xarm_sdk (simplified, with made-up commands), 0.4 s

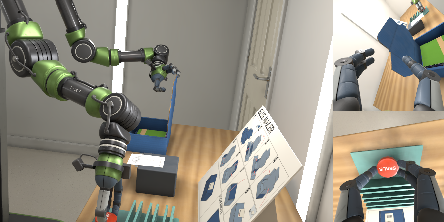R 557 -585 39, 0 2 -100, 3 100 2, 41, tips 0 -32 145, 12 27 146, -12 26 147. L 611 155 216, 46 -88 -7, -54 -21 -82, 63, tips 0 41 145, 12 -39 147, -12 -40 147. Base. Camera 722 -1307 503, -7 96 -27, 99 10 9
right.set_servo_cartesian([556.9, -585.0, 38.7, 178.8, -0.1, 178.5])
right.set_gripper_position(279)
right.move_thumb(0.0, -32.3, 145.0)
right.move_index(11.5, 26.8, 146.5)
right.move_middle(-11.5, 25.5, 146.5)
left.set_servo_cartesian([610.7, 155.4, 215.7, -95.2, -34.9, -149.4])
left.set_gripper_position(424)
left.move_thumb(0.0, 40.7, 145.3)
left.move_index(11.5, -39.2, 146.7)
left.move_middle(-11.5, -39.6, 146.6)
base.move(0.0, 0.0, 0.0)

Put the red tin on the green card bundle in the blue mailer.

right.set_servo_cartesian([567.8, -520.5, 86.4, 178.9, -1.9, 178.0])
right.set_gripper_position(178)
right.move_thumb(0.0, -20.7, 142.6)
right.move_index(11.5, 18.1, 144.2)
right.move_middle(-11.5, 17.5, 144.3)
left.set_servo_cartesian([610.4, 155.6, 215.8, -95.1, -34.9, -149.4])
left.set_gripper_position(428)
left.move_thumb(0.0, 40.6, 145.4)
left.move_index(11.5, -39.5, 146.7)
left.move_middle(-11.5, -40.0, 146.8)
